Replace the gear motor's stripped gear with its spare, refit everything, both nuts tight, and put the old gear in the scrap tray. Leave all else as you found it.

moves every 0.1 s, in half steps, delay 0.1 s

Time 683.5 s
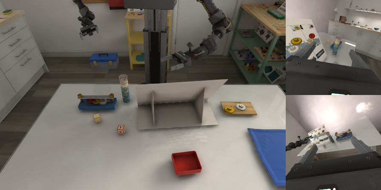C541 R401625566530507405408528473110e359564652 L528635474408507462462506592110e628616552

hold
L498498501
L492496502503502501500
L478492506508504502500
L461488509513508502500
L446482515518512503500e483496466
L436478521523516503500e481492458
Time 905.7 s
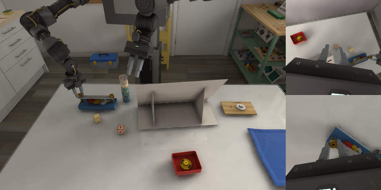C541 R401670453500600500579500561025e358576488 L486606406469581450415500553029e560528419

R500504500500610500500e500510504
R500504500500610500500e501498497
R500504500500612500500
R500504500500604500514
R500504500499566498509
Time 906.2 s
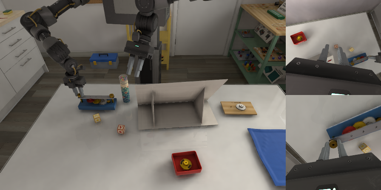C541 R401670453500600500595500468025e359577488 L487606406469581450415500553029e560528419

R500504500499526498500
R500502500
R500498500500492500500e501492495
R500498500500454500500e502488492
R502498499500414500500
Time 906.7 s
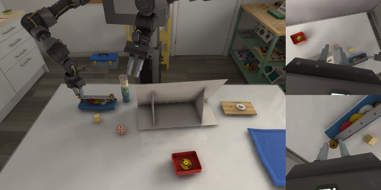C541 R401670453500600500589500455034e358578489 L486606406469581450415500553029e560528419

R501500502500392500500
R500500500500386500500e502480487
R500500500500386500500
R500500500500388500500
R500500500500388500500
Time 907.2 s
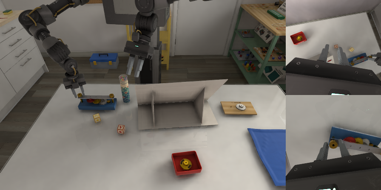C541 R402670453500600500588500547034e359574486 L486606406469581450415500553029e560528419

R500498500500388500500e505480488
R500498500500388500500
R501500502500386500500
R500500500500386500500e505480488
R500500500500386500500
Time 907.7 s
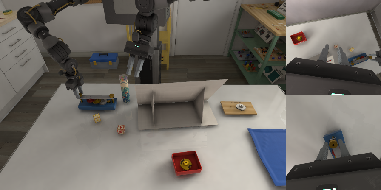C541 R402670453500600500508500600034e360570484 L486606406469581450415500553029e560528419

R500500500500388500500
R501500502500388500500
R500498500500388500500e505476488
R500498500500386500500
R500500500500386500500
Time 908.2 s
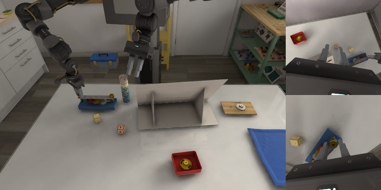C541 R402670453500600500420499560034e361565481 L486606406469581450415500553029e560528419

R500500500499388498500e507478489
R500500500499386498500e505484493
R500498500500388500500e498498501
R500500500500388500500
R498500501500388500500e500500500
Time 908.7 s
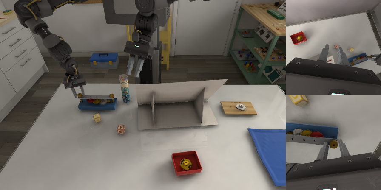C541 R402670453500600500407500464034e362561478 L486606406469581450415500553029e560528419

R500500500500388500500
R500500500500386500500e498506504
R500498500500386500500
R499500503500394500500e500500500
R500500500500432500500
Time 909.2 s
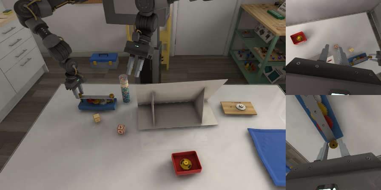C541 R401670453500600500479500402034e362561478 L486606406469581450415500553029e560528419

R500500500500472500500
hold
hold
hold
R502498499500502500488
hold
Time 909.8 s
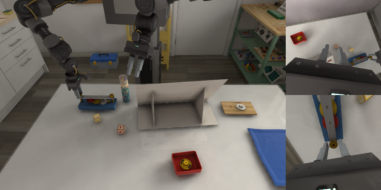C541 R401670453500600500501500400034e362560478 L486606406469581450415500553029e560528419

hold
hold
R500500500500506500500
R500500500500544500496
R500500500500586500500
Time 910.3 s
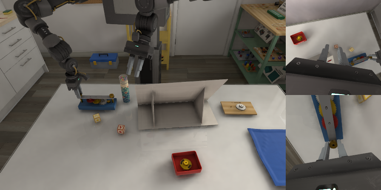C541 R402670453500600500496500400025e363560478 L486606406469581450415500553029e560528419

R500500500500608500500
R500500500500612500500
R500500500500614500500
R500500500500614500500
R500500500500614500500
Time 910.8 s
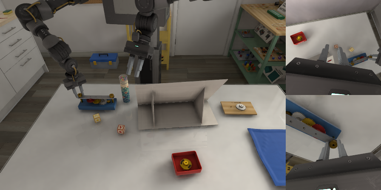C541 R402670453500600500416500446025e361566481 L486606406469581450415500553029e560528419

R501500502500612500500
R501500502500614500500e498516508
R501500502500614500500
R501500502500612500500
R501500502500612500500
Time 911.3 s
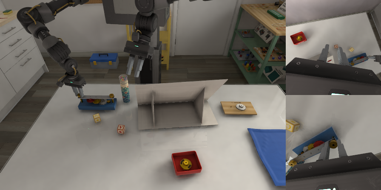C541 R401670453500600500410500543025e359570484 L486606406469581450415500553029e560528419

R501500502500612500500
R503500501500614500500e500514507
R503500501500614500500
R503500501500612500500
R503500501500612500500
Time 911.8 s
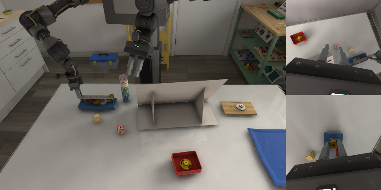C541 R401670453500600500488500599025e359575487 L486606406469581450415500553029e560528419

R503500501500614500500e500502500
R502500499500614500500e500494496
R502500499500614500500
R502500499500614500500e499504503
R502500499500612500500e499494498
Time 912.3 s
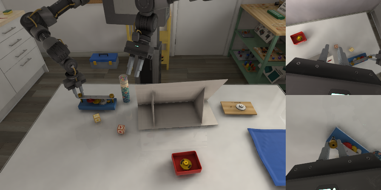C541 R401670453500600500577500563025e359577488 L486606406469581450415500553029e560528419

R502500499500612500500
R502500499500612500500
R502500499500614500500
R502500499500606500515e500512507
R502500499500568500509
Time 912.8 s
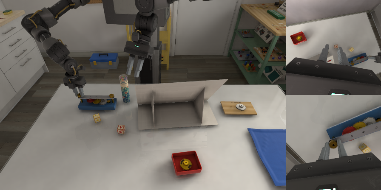C541 R402670453500600500595500469025e359579489 L486606406469581450415500553029e560528419

R500500500500528500500
R500500500
R498500501500492500500
R500500500500454500500
R500500500500414500500
